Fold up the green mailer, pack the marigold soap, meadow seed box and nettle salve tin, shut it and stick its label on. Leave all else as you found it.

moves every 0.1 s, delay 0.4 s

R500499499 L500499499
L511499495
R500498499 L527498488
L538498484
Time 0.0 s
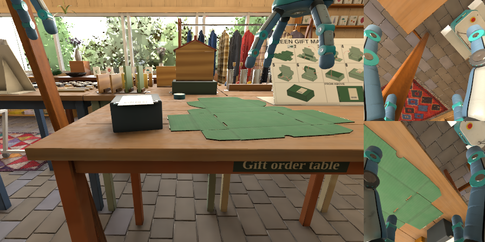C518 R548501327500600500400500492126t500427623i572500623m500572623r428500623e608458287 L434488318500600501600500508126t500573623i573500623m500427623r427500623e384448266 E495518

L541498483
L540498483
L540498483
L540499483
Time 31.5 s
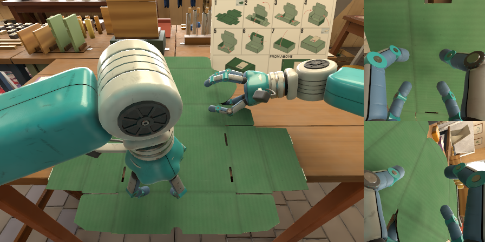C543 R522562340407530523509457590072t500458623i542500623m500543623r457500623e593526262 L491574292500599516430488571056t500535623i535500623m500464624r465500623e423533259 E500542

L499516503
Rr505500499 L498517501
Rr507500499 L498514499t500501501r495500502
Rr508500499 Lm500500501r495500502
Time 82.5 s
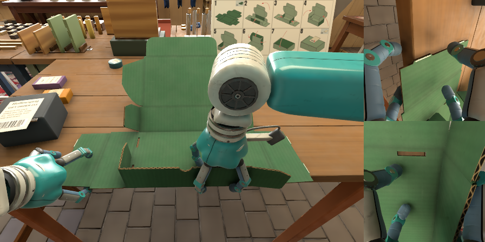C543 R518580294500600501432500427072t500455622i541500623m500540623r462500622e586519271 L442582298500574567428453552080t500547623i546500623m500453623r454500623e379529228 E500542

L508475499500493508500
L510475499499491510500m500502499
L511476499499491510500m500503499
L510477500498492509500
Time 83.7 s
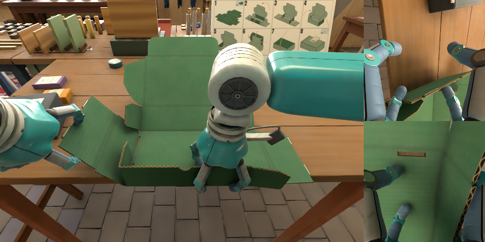C543 R518580294500600501431501427072t500455623i541500623m500540623r462500622e586519271 L446555298483579559430449549080t500547623i546500623m500453623r453500623e389531241 E500542

L512498507488506486500
L514500507486504487500m500500499e507501509
L516501508485503488500e512503512
L517500508485503488500m500499500e513503514
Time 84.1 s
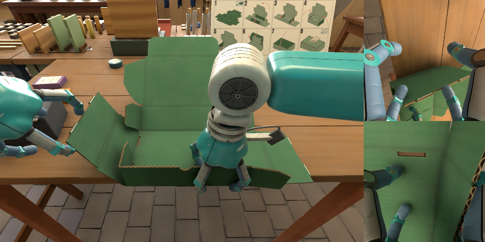C543 R518580294500600501431500427072t500455622i541500623m500540623r462500622e586519271 L447553300507588547429472564078t500547623i546500623m500455623r453500623e383527241 E500542

L519502505485503488500
L521504501485502488500m500498500
L523504500486501488500
L523504499488501489500
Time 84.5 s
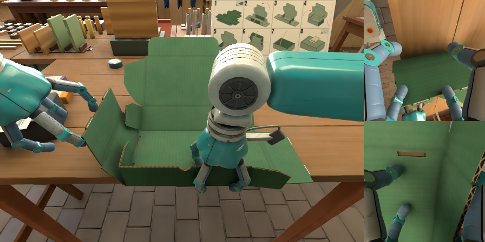C543 R518580294500600501431500427072t500455623i541500623m500540623r461500622e586519271 L453553302528592528431499572078t500547623i546500623m500455623r453500623e384526244 E500542

L522504495493500494500m500497500
L521505491
L519506487501500500500
L516509484503500500500
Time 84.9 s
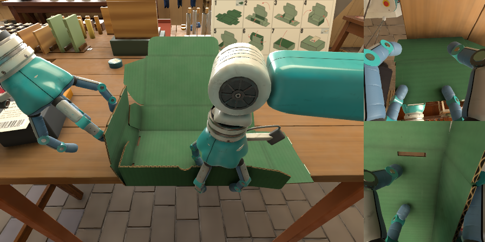C543 R518580294500600501431500427072t500455623i541500623m500540623r461500622e586519271 L463554302545589506436527572078t500547623i546500623m500455623r453500623e391528249 E500542

L513512482506500500500
L511514483510501500500
L508515486515501501500m500500501e499511472
L506514490519501501500m500501500e497511469
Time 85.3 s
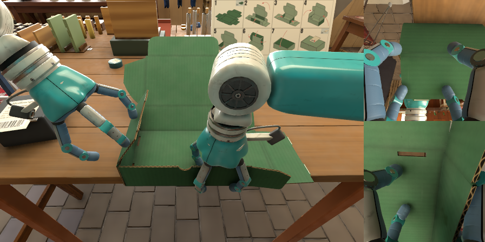C543 R518580294500600501431500427072t500455623i541500623m500540623r461500622e586519271 L471556299550586501438535570078t500547623i546500623m500455623r454500623e395531249 E500542

L503511494521502500500m500501500e494508470
L500509498522504501500r502500500e492505471
L499508500523504501500r503500500
L499507500522504501500r504500500
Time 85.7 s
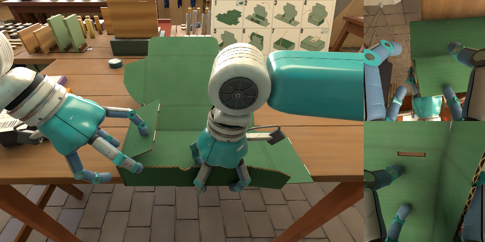C543 R518580294500600501431500427072t500455623i541500623m500540623r461500622e586519271 L476562293550585514438524575081t500547623i546500623m500452623r452500623e395535240 E500542

L499504499514502501500r505500500
hold
Lr506500500
hold
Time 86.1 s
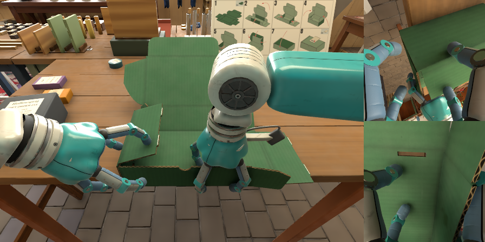C543 R518580294500600501431500427072t500455623i541500623m500540623r461500622e586519271 L477566292551576539441498581080t500547623i546500623m500453623r451500623e393538227 E500542

R502506497t500504500i496500500m500497500r500500501 Lr506500500
R503496495492501500500t500513499i483500497m500484498r513500499 Lr507500500
R503484493489503500500t500524495i470500490m500471491r527500492
R503474492499503501500t500529491i463500484m500464484r536500485
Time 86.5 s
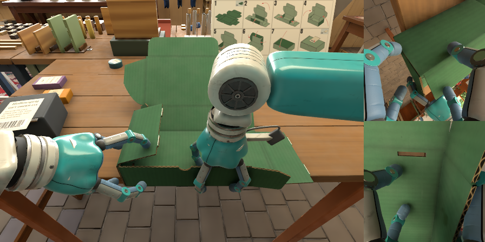C543 R518580294500600501431500427072t500455623i541500623m500540623r461500622e586519271 L476567292552571547443488581080t500547623i546500623m500453623r451500623e391538222 E500542

R504469490512502501500t500494502i512500503m500512503r489500503 Lr506500500
R510462491522501500500m500527508
R511467496520500500500m500528508r474500508
R506484499i511500502m500511502r489500502
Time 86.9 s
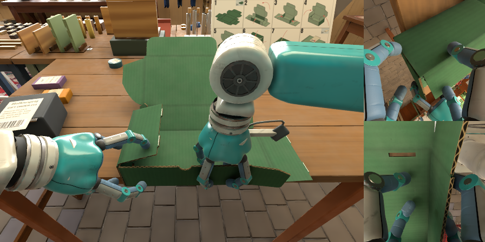C543 R519576292500600493429495429034t500473620i520500618m500521618r479500618e586518271 L476567291552571547443488581080t500547623i546500623m500453623r453500623e391538222 E500542

Rm500502500
hold
R501496499502500500500 L500499500
R503490500506500500500m500499500 L499499499r505500501
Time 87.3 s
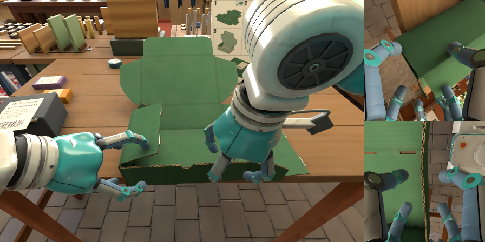C543 R522563290500598519429513431061t500463623i536500623m500538623r464500623e594514272 L476567292552571547443488581080t500547623i546500623m500453623r454500623e391538222 E500542

R510483504508499503500
R522476510506499510500 Lr504500500
R533475517501498518500
R539481523493496524500
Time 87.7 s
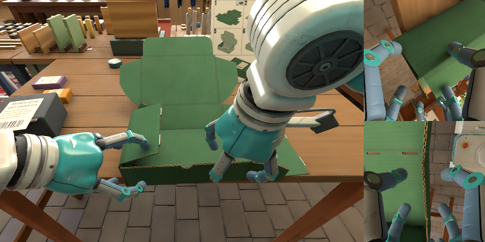C543 R523562290500598521429514431063t500462623i537500623m500538623r462500623e594514272 L476567292552571547443488581080t500547623i546500623m500453623r454500623e391538222 E500542

R542486527488495528500
R542487529487495529500 Lr503500500
R541487530488496529500e530488470
R537489530488497529500
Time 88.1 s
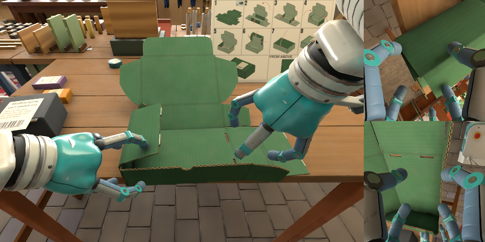C543 R533553296481595525429504430062t500462623i537500623m500538623r462500623e609509267 L476567291552571547443488581080t500547623i546500623m500453623r454500623e391538222 E500542

R529495530487503527500 Lr503500500
R514505533484512521500
R503514534481519515500 Lr502500500
R499517534480522512500
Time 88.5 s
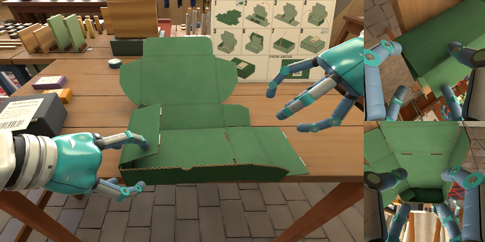C543 R550548308442581506440463429062t500462623i537500623m500538623r462500623e630499253 L476567291552571547443488581080t500547623i546500623m500453623r454500623e391538222 E500542

R499518534480523512500
R499518534480523512500 Lr502500499
R499517535480522512500
R499517535480522512500
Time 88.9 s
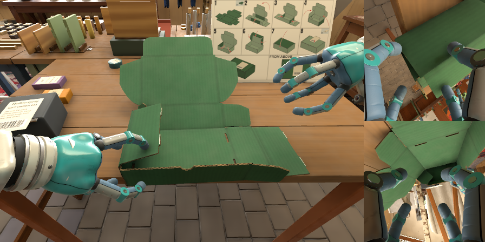C543 R556550322421561504444431454062t500462623i537500623m500538623r462500623e626506253 L476567291552571547443488581080t500547623i546500623m500453623r454500623e391538222 E500542

R499518534480523512500
R499518534480523511500
R499514528484518509500
R500507514492509504500 Lr502500501
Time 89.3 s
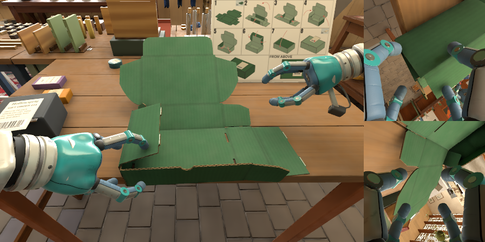C543 R555558337413548515451413496062t500462623i537500623m500538623r462500623e615513259 L476567291552571547443488581080t500547623i546500623m500453623r453500623e391538222 E500542

R501502503498503501500
R501499499
hold
hold
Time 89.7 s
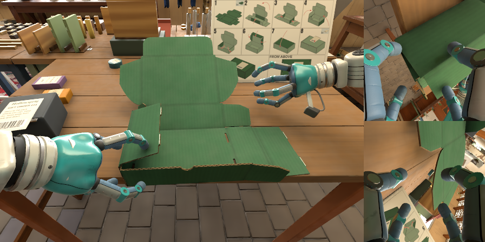C543 R555565351413540529469410531062t500462623i537500623m500538623r462500623e600516268 L476567291552571547443488581080t500547623i546500623m500453623r453500622e391538222 E500542

R484499507500500498500t500505500i495500500m500495500r505500500
R468499514499500497500
R459498510t500505500i495500500m500494500r505500500
R459499501499500499500t500505500i495500500m500494500r506500500e488502503
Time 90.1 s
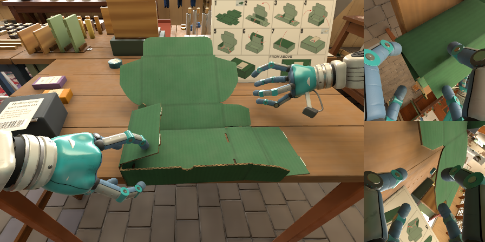C543 R555565351413540529470410532062t500462623i537500623m500538623r462500623e599516268 L476567291552571547443488581080t500547623i546500623m500453623r453500623e391538222 E500542

R459499497t500505500i495500500m500494500r506500500e491503500 Lr503500500
R460498497t500505500i495500500m500494500r506500500
R474498498t500505500i495500500m500494500r506500500
Rt500505500i495500500m500494500r506500500
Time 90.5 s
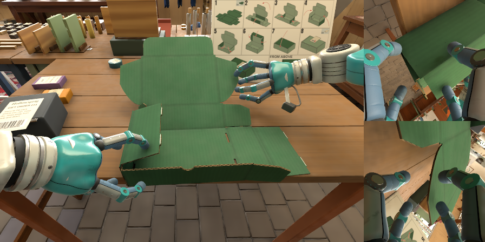C543 R542565355414542529467411533051t500467623i532500623m500532623r467500623e592515272 L476567291552571547443488581080t500547623i546500623m500453623r453500623e391538222 E500542

R500499499t500505500i495500500m500494500r500500499
Rt500505500i495500500m500494500r499500500 Lr503500500
Rt500505500i495500500m500494500r498500500
Rt500505500i495500500m500496500
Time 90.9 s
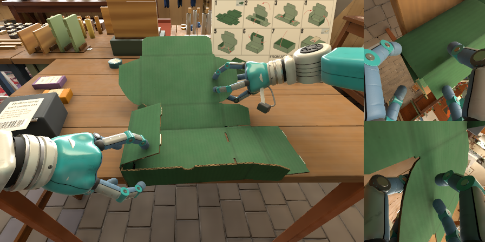C543 R529565354414543529467412533038t500474623i527500623m500525623r474500624e588516273 L476567291552571547443488581080t500547623i546500623m500453623r453500623e391538222 E500542

Rt500499500i494500500m500500499
R500498499t500499500i494500500
Ri494500500
Ri494500500
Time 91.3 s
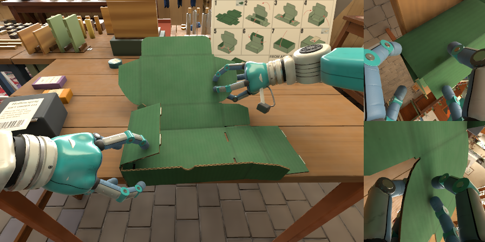C543 R528565354414542529467411533027t500480623i521500623m500520624r474500623e588516273 L476567291552571547443488581080t500547623i546500623m500453623r453500623e391538222 E500542

Ri494500500
Rt500501500i498500499r501500500
Rt500510496i487500492m500488495r513500495
Rt500518491i477500484m500477488r525500489
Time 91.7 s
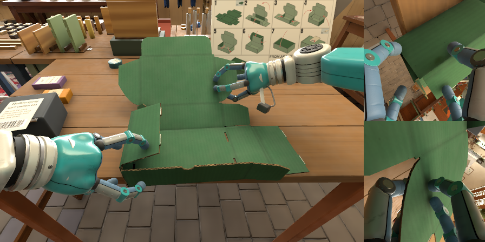C543 R528565354414542529467411533027t500479624i515500624m500520623r474500623e588516273 L476567291552571547443488581080t500547623i546500623m500453623r453500623e391538222 E500542

Rt500522487i471500478m500472482r529500483
R501498499502500500500t500517490i477500483m500481487r519500489
R502493494508498501500t500515491r516500491
R502488489515495503500t500514491r515500491
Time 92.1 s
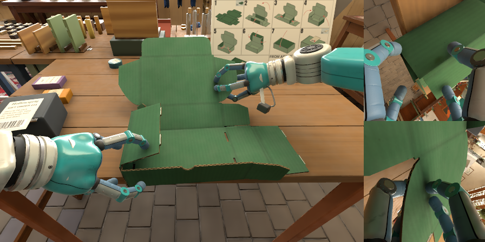C543 R528565354414542529467411533017t500483622i509500621m500514621r480500621e588516273 L476567291552571547443488581080t500547623i546500623m500453623r453500623e391538222 E500542

R502486485519494503500
R502487484519494503500m500485489
R502488483519494502500
R502489482519493502500
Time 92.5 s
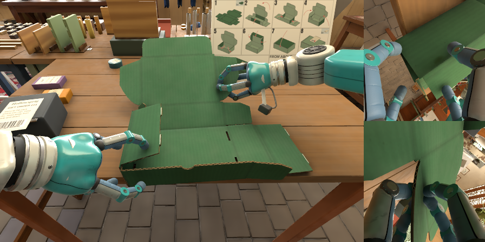C543 R529564352413539530468409525005t500488620i506500620m500506617r488500618e590517271 L476567291552571547443488581080t500547623i546500623m500453623r454500623e391538222 E500542

R502490482519493501500e511509485 Lr502500500
R502490482519493500500e510508485
R502492481519493500500i479500485m500485490r514500491e508508484
R502493480519494499500
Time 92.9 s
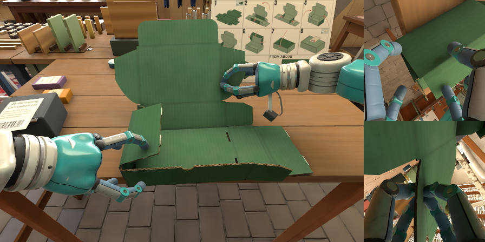C543 R530558346409527530470405495005t500488620i506500620m500506617r489500618e596523263 L476567291552571547443488581080t500547623i546500623m500453623r454500623e391538222 E500542

R501494480519494499500t500512492i480500485m500485489 Lr501500500
R501495480518493498500m500484488
R500496480518493497500i478500482m500485489r514500491
R501497479518494497500t500511493
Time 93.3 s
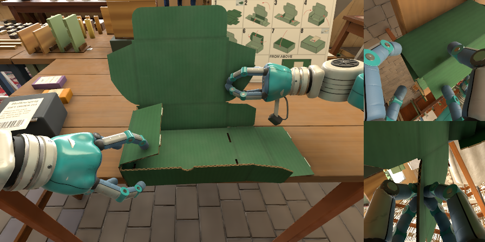C543 R530555338406518527472410465004t500488620i506500620m500506617r489500618e600527256 L476567291552571547443488581080t500547623i546500623m500453623r454500623e391538222 E500542

R501499479518494497500 L500499503501501500500
R501500481517495496500 L500500508
R500499488511497497500 L500501510
L501500509499499500500
